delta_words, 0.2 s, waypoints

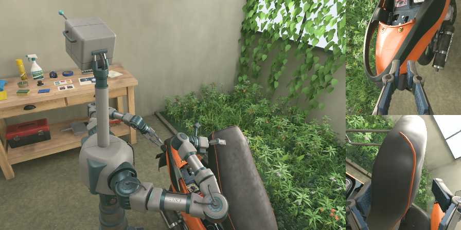R 250 720 929, 88 34 32, 46 -76 -46, 96. L -57 970 1269, 67 75 -1, -65 57 -50, 13. Base. Camera 1332, 2 51 86, 100 -4 0

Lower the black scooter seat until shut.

R left 36 down 65 away 66 tipnear 5 ccw 3 tipright 1 close 1 L up 1 near 1 tipaway 0 B500500500
